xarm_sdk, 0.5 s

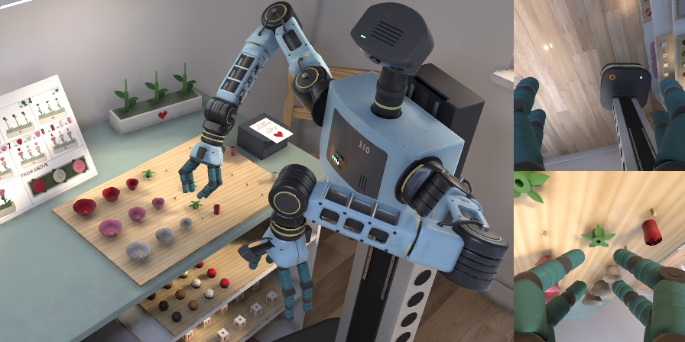R 341 -333 870, 42 28 -86, -55 83 0, 27, tips 19 -22 131, 19 21 131, -19 21 131, -19 -21 131. L 447 233 1110, 0 0 -100, 0 -100 0, 112, tips 19 66 131, 19 -66 131, -19 -66 131, -19 66 131. Base. Camera 960 917 2012, -43 -67 -61, -87 49 8
right.set_servo_cartesian([340.7, -333.3, 870.1, -179.8, 30.2, -146.4])
right.set_gripper_position(203)
right.move_thumb(18.5, -21.5, 131.1)
right.move_index(18.6, 21.4, 131.1)
right.move_middle(-18.6, 21.2, 130.8)
right.move_ring(-18.6, -21.4, 130.7)
left.set_servo_cartesian([447.2, 233.4, 1110.0, -180.0, 0.2, 0.0])
left.set_gripper_position(850)
left.move_thumb(18.6, 66.1, 131.0)
left.move_index(18.6, -66.1, 131.0)
left.move_middle(-18.6, -66.1, 131.0)
left.move_ring(-18.6, 66.1, 131.0)
base.move(0.0, 0.0, 0.0)

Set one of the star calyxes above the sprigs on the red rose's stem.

right.set_servo_cartesian([350.1, -327.8, 857.1, -179.9, 30.1, -146.0])
right.set_gripper_position(207)
right.move_thumb(18.5, -22.0, 131.0)
right.move_middle(-18.6, 21.3, 130.7)
right.move_ring(-18.6, -21.5, 130.6)
left.set_servo_cartesian([447.2, 233.2, 1110.1, -180.0, 0.1, 0.0])
base.move(-0.1, -0.1, 0.0)
